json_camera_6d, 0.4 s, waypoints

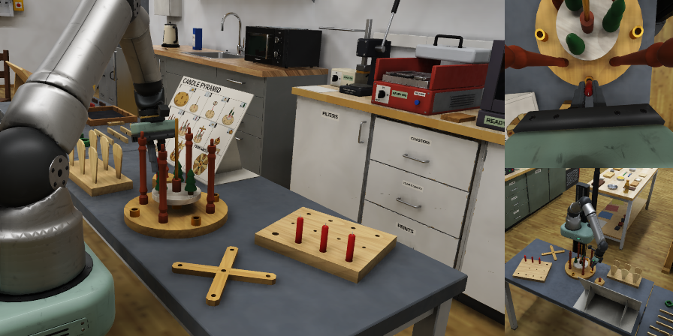R -246 -2 1248, 11 99 11, -80 15 -58, 13. Base. Camera 494, 5 -95 -31
{"arm": {"position": [-0.246, -0.002, 1.248], "rotation": [0.589, 0.026, -0.808, -0.801, 0.149, -0.579], "gripper": 0.013}, "base": [0.000, 0.000, 0.000]}

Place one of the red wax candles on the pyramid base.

{"arm": {"position": [-0.245, 0.000, 1.247], "rotation": [0.590, 0.028, -0.807, -0.801, 0.153, -0.579], "gripper": 0.000}, "base": [0.000, -0.001, 0.000]}
